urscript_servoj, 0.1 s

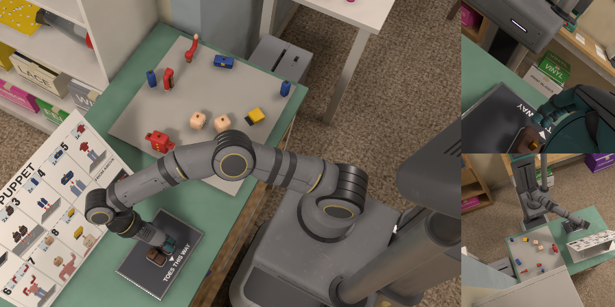R joints -13 66 39 58 -15 98 -128, 401 245 51, -2 -18 -98, -100 6 1, 45, tips 13 12 104, 18 67 105, 3 73 105. Torso joints 568. Base. Camera 124 475 1198, 18 -41 -89, -88 -47 3
servoj([-0.2258, 1.1570, 0.6742, 1.0118, -0.2628, 1.7139, -2.2358])
rq_move(112)
set_thumb([0.013, 0.012, 0.104])
set_index([0.018, 0.067, 0.105])
set_middle([0.003, 0.073, 0.105])
set_torso([0.568])
set_base([0.000, 0.000, 0.0000])

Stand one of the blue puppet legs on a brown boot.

servoj([-0.0350, 0.9811, 0.6892, 1.2846, -0.2134, 1.6353, -2.2333])
rq_move(120)
set_thumb([0.013, 0.011, 0.104])
set_index([0.018, 0.066, 0.105])
set_middle([0.003, 0.067, 0.105])
set_base([0.000, 0.000, -0.0004])
